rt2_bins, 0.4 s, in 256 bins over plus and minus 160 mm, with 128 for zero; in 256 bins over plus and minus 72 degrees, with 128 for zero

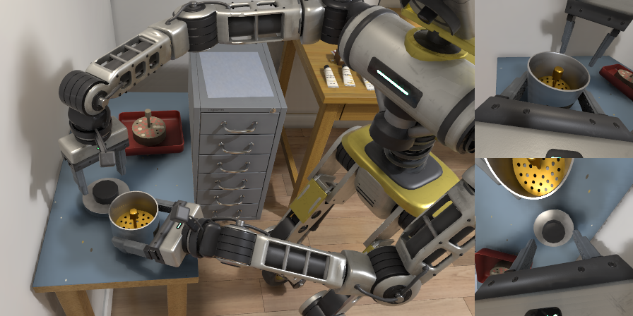R 580 -213 66, 0 0 -100, 97 24 0, 72. L 557 -101 44, 61 -75 -26, -78 -63 0, 87. Base. Camera 664 349 695, -41 -57 -71, -86 49 10

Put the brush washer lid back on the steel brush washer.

0 128 128 105 128 128 128 87 128 128 128 128 128 128 75 128 128 128
